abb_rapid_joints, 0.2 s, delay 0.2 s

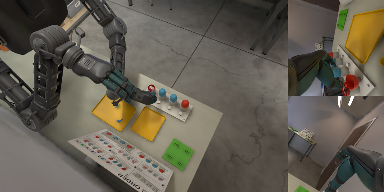R joints 48 13 -26 121 3 -98 30, 585 -119 521, 50 1 -87, 87 0 50, 96, tips 15 -12 123, 21 106 124, 4 106 125, -13 107 122. L joints 36 5 -65 74 -20 -96 37, 547 85 95, 1 71 -70, -100 4 2, 33, tips 15 -14 125, 15 -80 126, 6 -44 74, -10 -40 66. Torso joints 468. Base. Camera 815 -290 995, -29 35 -89, 85 53 -7
T_ROB_R: MoveAbsJ [48.1,13.0,-26.4,120.6,3.2,-97.8,29.7], vmax, fine, tool0;
T_ROB_R: g_MoveTo 96.0;
T_ROB_R: Set_thumb [15.0,-12.1,123.1];
T_ROB_R: Set_index [21.1,105.7,124.2];
T_ROB_R: Set_middle [4.0,106.3,125.3];
T_ROB_R: Set_ring [-12.5,106.7,121.6];
T_ROB_L: MoveAbsJ [35.8,4.8,-64.9,74.2,-20.5,-96.4,37.0], vmax, fine, tool0;
T_ROB_L: g_MoveTo 33.0;
T_ROB_L: Set_thumb [15.4,-13.9,124.8];
T_ROB_L: Set_index [14.9,-79.8,125.5];
T_ROB_L: Set_middle [6.2,-44.0,73.9];
T_ROB_L: Set_ring [-9.8,-40.1,66.1];
Set_torso [467.9];
Set_base [0.0,0.0,0.0];

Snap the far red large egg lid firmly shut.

T_ROB_R: MoveAbsJ [48.1,13.0,-26.5,120.5,3.1,-97.8,29.7], vmax, fine, tool0;
T_ROB_R: Set_thumb [14.9,-12.0,123.1];
T_ROB_L: MoveAbsJ [35.9,4.9,-64.9,74.2,-20.5,-96.3,37.0], vmax, fine, tool0;
T_ROB_L: g_MoveTo 33.3;
T_ROB_L: Set_thumb [15.4,-13.6,124.8];
T_ROB_L: Set_index [14.9,-80.0,125.5];
T_ROB_L: Set_middle [6.2,-44.0,74.0];
T_ROB_L: Set_ring [-9.8,-39.9,65.4];
Set_base [-28.0,-0.1,0.0];
